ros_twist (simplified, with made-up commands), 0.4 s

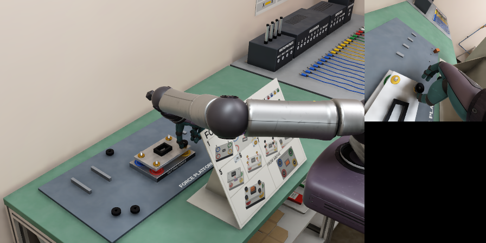R 614 -3 71, 0 0 -100, -17 -99 0, 41, tips 15 16 124, 23 72 125, 6 72 125, -10 40 66, -22 39 60. Base. Camera -165 1018 951, 53 -67 -53, -78 -62 1

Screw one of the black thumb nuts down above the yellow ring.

twist: {linear: {x: 0.013, y: 0.000, z: -0.001}, angular: {x: 0.00, y: 0.00, z: 0.00}}
gripper: {position: 0.026}
thumb: {thumb_x: -0.001, thumb_y: 0.010, thumb_z: -0.001}
index: {index_x: 0.000, index_y: 0.000, index_z: 0.000}
middle: {middle_x: 0.000, middle_y: 0.000, middle_z: 0.000}
ring: {ring_x: 0.000, ring_y: 0.000, ring_z: 0.000}
little: {little_x: 0.000, little_y: 0.000, little_z: 0.000}
cmd_vel: {linear: {x: 0.000, y: 0.000}, angular: {z: 0.000}}
